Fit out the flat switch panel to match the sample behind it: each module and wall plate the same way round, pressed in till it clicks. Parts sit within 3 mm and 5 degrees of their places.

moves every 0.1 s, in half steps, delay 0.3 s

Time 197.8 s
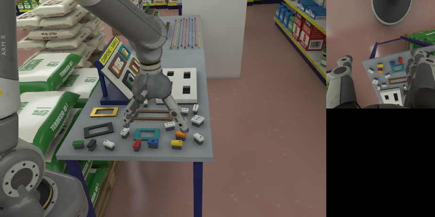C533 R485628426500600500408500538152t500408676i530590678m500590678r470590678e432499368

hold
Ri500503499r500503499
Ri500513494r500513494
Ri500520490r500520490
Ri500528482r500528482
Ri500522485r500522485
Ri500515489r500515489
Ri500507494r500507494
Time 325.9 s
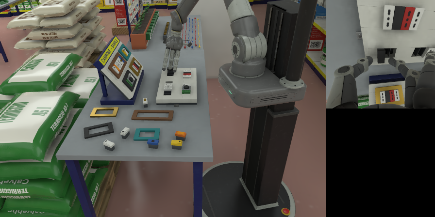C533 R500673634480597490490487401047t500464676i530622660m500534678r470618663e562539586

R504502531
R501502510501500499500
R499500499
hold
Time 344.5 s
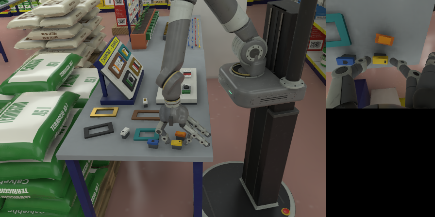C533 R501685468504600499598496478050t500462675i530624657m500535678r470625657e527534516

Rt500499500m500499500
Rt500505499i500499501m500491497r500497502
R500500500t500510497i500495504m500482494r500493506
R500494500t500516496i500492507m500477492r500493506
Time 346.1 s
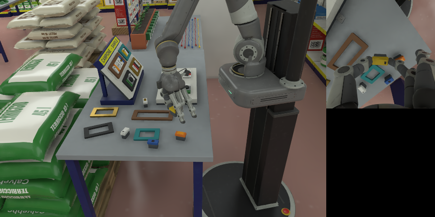C533 R500669509506600496550493414039t500467675i530600674m500529677r470599674e552521531

R499500622500574497500i500493503
R499500622500576497500
R499500622500576497500
R499500622500574497500
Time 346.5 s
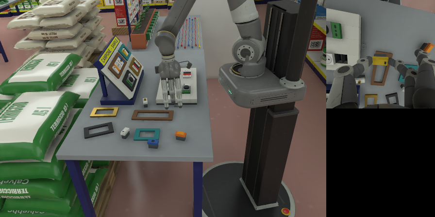C533 R500669537505600492492492401039t500467675i530598675m500529677r470594676e555520537

R498500623499574499500
R498500623499574499500
R499500625499572499500
R499500625499568499500
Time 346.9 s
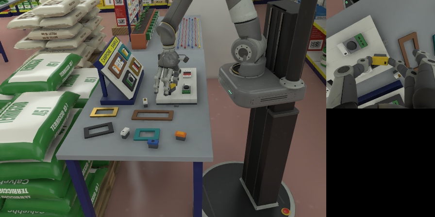C533 R499669564501599488438491422039t500467675i530594676m500529677r470594676e554522545

R499500625499564501500
R499500625499562501500
R499504619500558500500
R498512612501550501500e486530553
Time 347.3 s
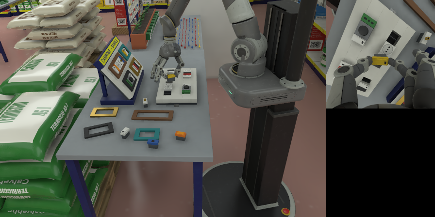C533 R499669592495599487406491467039t500467675i530594676m500529677r470594676e551526555

R497526578501530501500
R501534543501512501500
R499522514
R499506501
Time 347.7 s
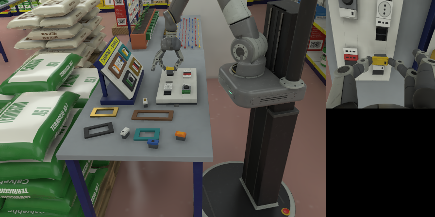C533 R499671618490599489401491508039t500467675i530594676m500529677r470594676e547532567

hold
hold
hold
R500506503
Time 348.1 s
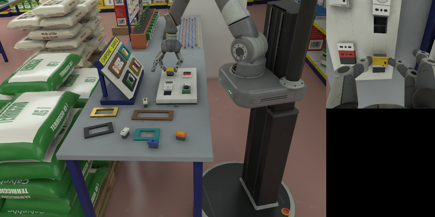C533 R498675621489599489401490511039t500467675i530594676m500529677r470594676e545536572

R500512506
R502512509499500499500
R505508506500500497500
R500506497509500495500
R495506491516500491500
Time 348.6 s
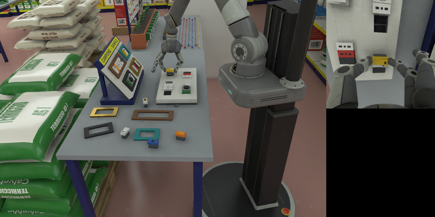C533 R499676622489599490401490510039t500467675i530594676m500529677r470594676e544536573

hold
R496500498
R500498500501500499500
hold
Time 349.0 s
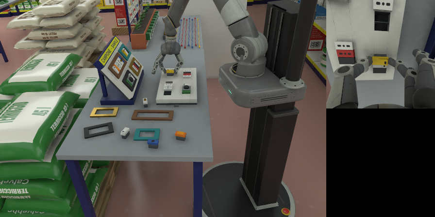C533 R499678622493600495401494510039t500467675i530594676m500529677r470594676e541537570

R499500499
Rt500511497m500483495
R499504499503500497500t500504499m500494499
R497506497506500497500t500499500m500501500
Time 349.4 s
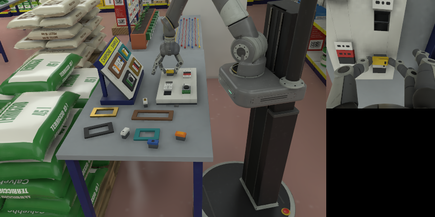C533 R498678622495600497401495510039t500467675i530594676m500529677r470594676e540536569

R497506497506500497500t500498500m500502500
R499502499t500497500m500503500
R499498499t500496500m500504500
R501488499t500494500i500514493m500506500r500513493
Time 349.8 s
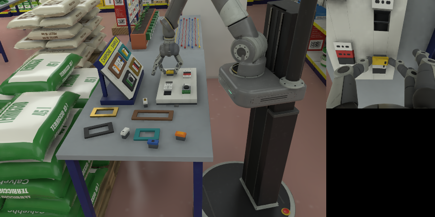C533 R498679622496600499401496510041t500466675i530594676m500530678r470594676e539536568

R507466499499500496500i500517491r500517491
R517452498499500493500t500498500i500521488r500522488
R536466498499500487500i500518488r500515491
R550490496498500483500i500513490r500512491
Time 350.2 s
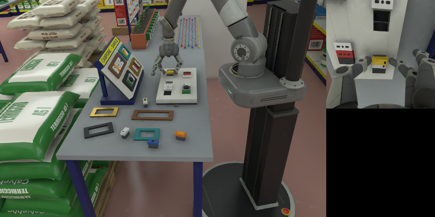C533 R498678621497600500401497510049t500462675i530597675m500534678r470596675e539536567

R536506498i500508493r500507494
R516514499499500496500r500507494
R506518500r500508493
R500520500r500503497
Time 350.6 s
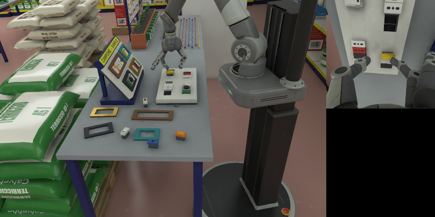C533 R506671621505600500401505510054t500460675i530620661m500537678r470617663e541533562

R500522500
R500522500m500502501
R501520499m500504502r500501499
R501522499m500505503
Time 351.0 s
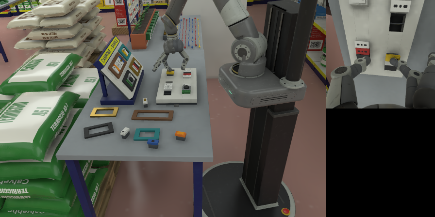C533 R508674621507600499401507510053t500460675i530624657m500536677r470625657e540534564

R501518499m500506503
R503512497500500497500
Rm500507503
R501512499m500507503
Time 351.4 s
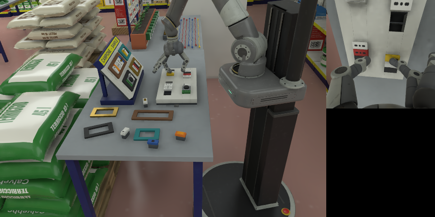C533 R507677621506600499401506510051t500460675i530624657m500535676r470624657e539535565

R501510499m500508504
R501498499
R499484496499498496500m500509504
R483472478500490497500
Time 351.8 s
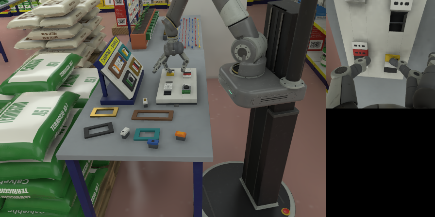C533 R507677621505600500401505510052t500460675i530624657m500535677r470625657e539535565

R470464454501480499500m500500499
R454474428500458500500m500495498
R442488412500438500500
R441498410500430500500m500497498
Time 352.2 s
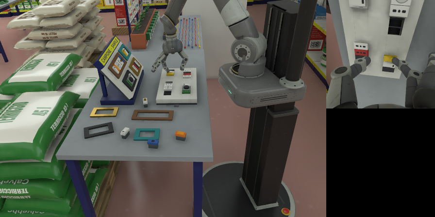C533 R505673617506600500400506504060t500460675i530624657m500543681r470625657e540533562

R444500413499428501500
R448500418499426501500
R449500422499426501500
R448500421497428500500
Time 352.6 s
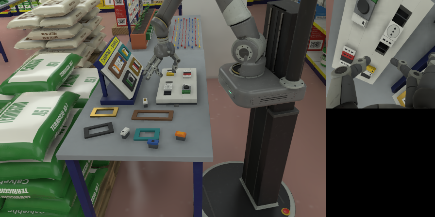C533 R493670598505600503410506458055t500460675i530624657m500538678r470625657e542529554

R448500421497428500500
R445500418499428501500
R445502415499430501500
R442506412499432501500
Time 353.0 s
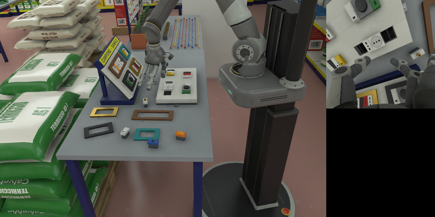C533 R481670580503600504448505415055t500460675i530624657m500538678r470625657e541528550

R442512415497440500500
R459524440497462500500
R479532468499484501500
R494522487
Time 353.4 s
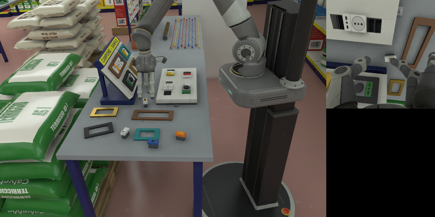C533 R468671561500600505500505400055t500460675i530624657m500538678r470625657e536530547

hold
hold
hold
hold
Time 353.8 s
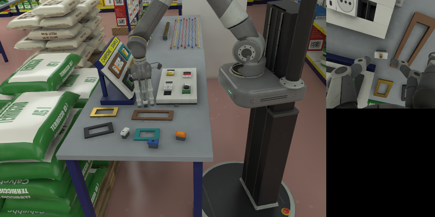C533 R464676554500600504512504401055t500460675i530624657m500538678r470625657e530533546

hold
R500516500500502500500
R500534500
R500538500500502500500
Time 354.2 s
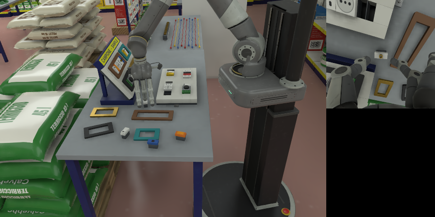C533 R464676554500600504512504401055t500460675i530624657m500538678r470625657e530533546

R500532500t500503500m500496500
R503524500t500504500
R500516500m500496500
Rt500504500m500496500
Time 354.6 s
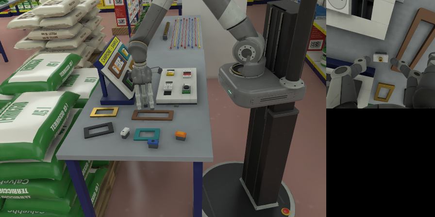C533 R464683554500600504510504401055t500460675i530624657m500538678r470625657e527536547

Rt500504500m500496500
Rt500504500m500496500
R500500500t500504500m500496500
Rt500501500
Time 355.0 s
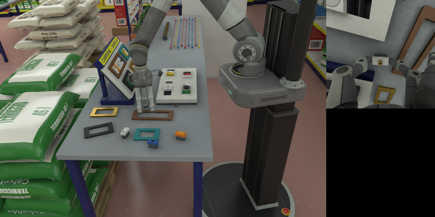C533 R464686554500600504510504401046t500464675i530624657m500533678r470625657e524538548

Rt500507499i500495504m500488497r500495504
R500496500t500513496i500493506m500479493r500493506
R500470500500506500500t500515496i500492506m500477492r500493506
R501440501499518501500t500516495i500492506m500477492r500492506
R511418512498540504500i500492506r500492506
R521414527498562504500i500492505r500492506
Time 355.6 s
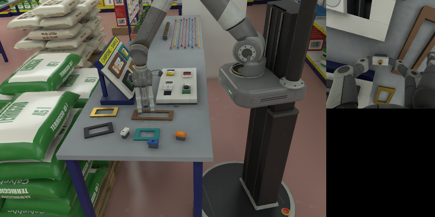C533 R464685554500600504510504401040t500467676i530621660m500530678r470621660e525538548

R533432543498572504500t500515496i500492505r500492505
R545458556498572504500i500492505r500492505
R550480565500572503500i500492505r500492505
R550492565500572503500i500492505r500492505
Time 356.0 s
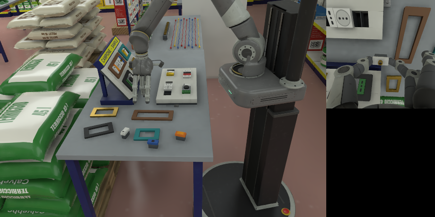C533 R466669557498600503480503402039t500467675i530611667m500529677r470612667e536529544

R549498564501572504500i500491504r500493504
R553500565503572503500
R553502568503572503500
R553508568504572504500
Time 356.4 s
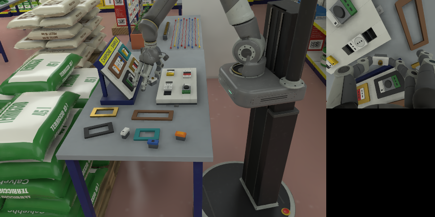C533 R477663571496600504430500428039t500467675i530602673m500529677r470603673e546525543

R554524567505570503500i500499501r500498500
R549540561506564500500
R528552537503540500500r500498501
R508552512503516500500r500498501
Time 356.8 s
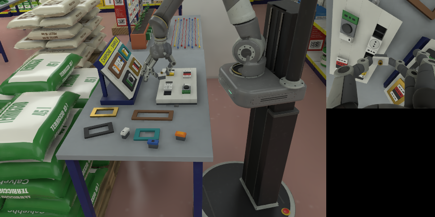C533 R489664586496600508403498477039t500467675i530595676m500529677r470599675e549523543

R503530500
R500508497
hold
hold
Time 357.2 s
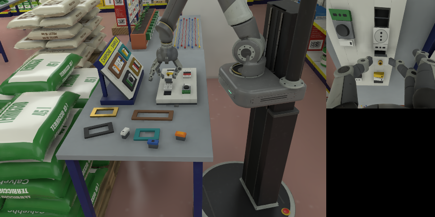C533 R496674595499599511401498510039t500467675i530595676m500529677r470596676e542527547

hold
hold
R500506494
R501510489500500503500
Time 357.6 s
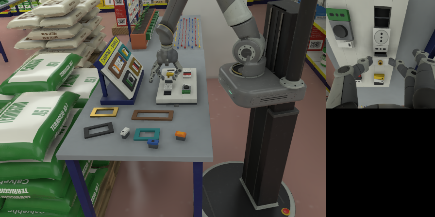C533 R496675595499599512401498510039t500467675i530594676m500529677r470595676e541527547

R502510487
R505506493499500501500
R501506501490500495500
R497508508483500493500
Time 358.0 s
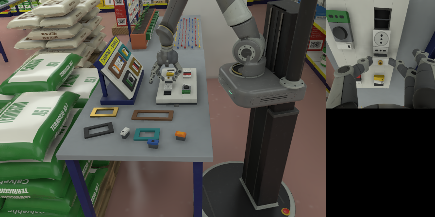C533 R496676593498599512401497510039t500467675i530594676m500529677r470595676e541528547

R495506507488500495500
hold
hold
hold
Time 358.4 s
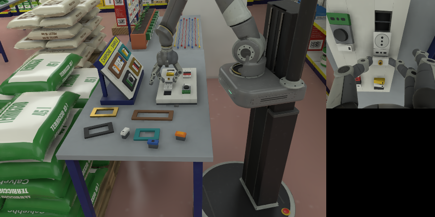C533 R496678593500600505401500510039t500468675i530594676m500530677r470595676e540529551

R500504503496500498500t500511497m500482495
R498506504492500497500t500504499m500494499
R499506501t500499500m500501500
Rt500498500m500502500
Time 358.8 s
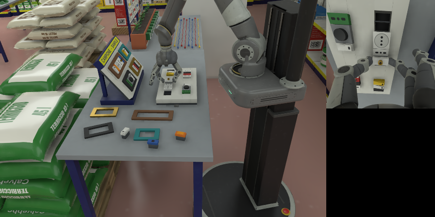C533 R496678593501600503401501510039t500468675i530594676m500530677r470595676e539530552

R500496500t500497500m500503500
R501486501t500496500m500504500
R507464502499500499500t500494500i500515492m500505500r500515492
R517448498500500497500t500496500i500520489r500520489
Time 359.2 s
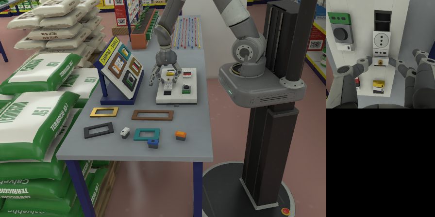C533 R495679594503600500401503510042t500466675i530594676m500532678r470595676e538531554

R537462496500500494500i500523485r500520488
R550488496499500493500t500499501i500516489r500516489
R534506499i500511491r500511491
R516514499i500507495r500508493
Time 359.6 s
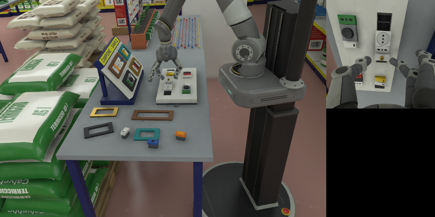C533 R497672594503600500401503510052t500461675i530606671m500536678r470606671e543528551

R504518499
R501520499i500503497
R501522499
R500522500m500501501
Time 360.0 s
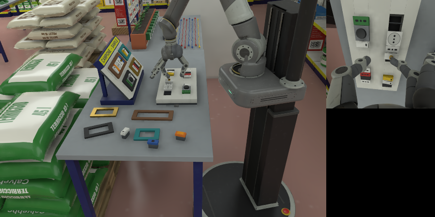C533 R505672593506600499401506510054t500460676i530622660m500537678r470622659e546526550

R501522499
R503522497m500502502
R503516497499500496500
hold
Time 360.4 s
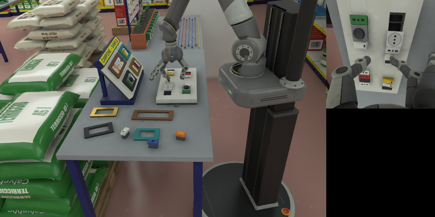C533 R504675593505600500401505510053t500460676i530624657m500536677r470624657e544527552

Rm500502503
hold
R506510497
R506498497
R503486495
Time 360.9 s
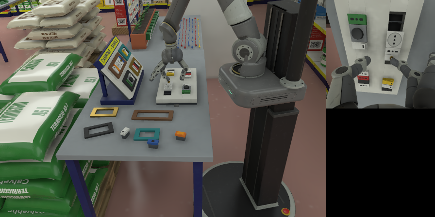C533 R504676593505600500401505510054t500460676i530625657m500537677r470624657e543528552

R496472474
R487464450m500499499
R482474420500502500500m500498499
R476488398500504503500
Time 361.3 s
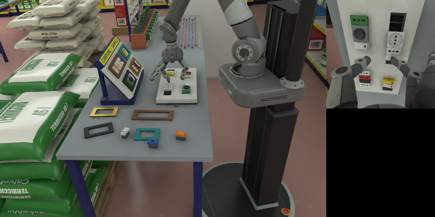C533 R505674593506600499401506510056t500460676i530625657m500539679r470624657e544527551

R472496388500504503500
R472500385
R474500387500502503500
R473500387498504504500
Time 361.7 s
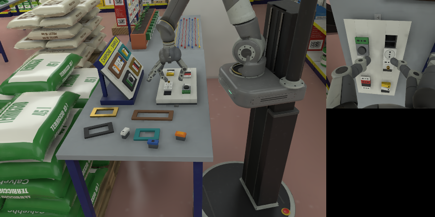C533 R501669576505600500401506512054t500460676i530625657m500538679r470624657e549523542

R475500388498504504500
R475500388500504503500
R473500387500504503500
R472500388498504504500
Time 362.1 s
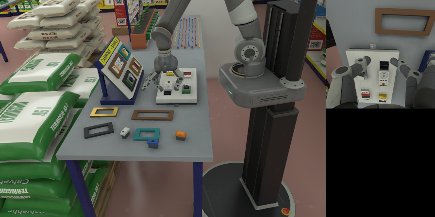C533 R495669551503600500401503514054t500460676i530625657m500538679r470624657e550522533

R472500388498504504500
R473500387498504504500
R473500387500502506500
R475500388498502504500
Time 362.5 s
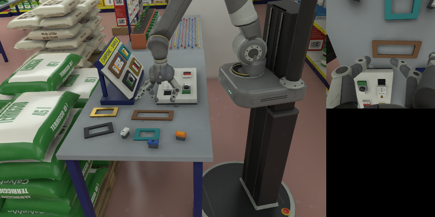C533 R489669525501600501402501518054t500460676i530625657m500538679r470624657e549522525

R473500390498504504500
R473502390
R475508391500502503500
R477516402500502503500
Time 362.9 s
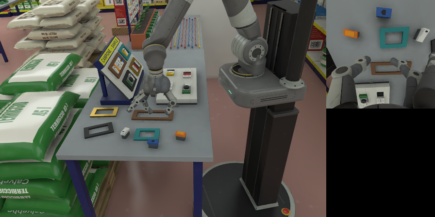C533 R483669500498600501402498520054t500460676i530625657m500538679r470624657e545524517

R485528435
R493536468
R498524491
R500508500
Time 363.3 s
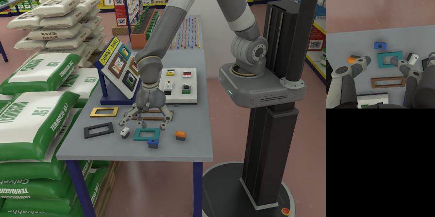C533 R477671476497600502403497523054t500460676i530625657m500538679r470624657e539529506

hold
hold
hold
R499516501
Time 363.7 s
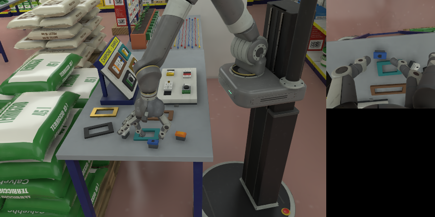C533 R476676471496600501403496523054t500460676i530625657m500538679r470624657e535532502

R500532503499502501500
R500538503
R500532500t500505500m500495500
R500524500m500494500
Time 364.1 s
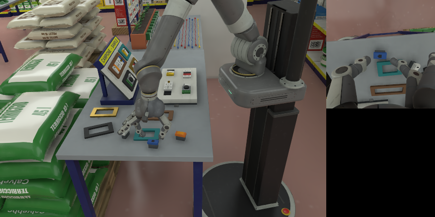C533 R476677472496600501403496523054t500460676i530625657m500538679r470624657e534532502

R500514500t500506500m500494500
R500506500t500506500m500494500
R500502500t500506500m500494500
Rt500501499m500498499
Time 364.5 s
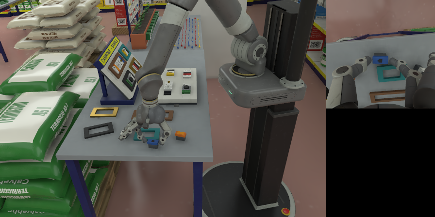C533 R476684472496600501403496523050t500462676i530625657m500536679r470624657e530536500

Rt500506498i500497502m500489496r500498502
Rt500512496i500493506m500480493r500493506
Rt500516495i500493506m500475491
R500494500i500492506m500476492r500492506
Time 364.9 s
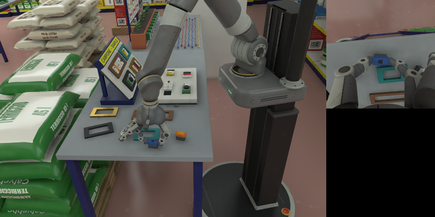C533 R476685472496600500403496523041t500467676i530625657m500531679r470624657e530536499

R501468501i500492506r500492506
R504442507503498500500i500492506r500492506
R514430536i500492505r500492505
R525436569503498500500i500492505r500492505
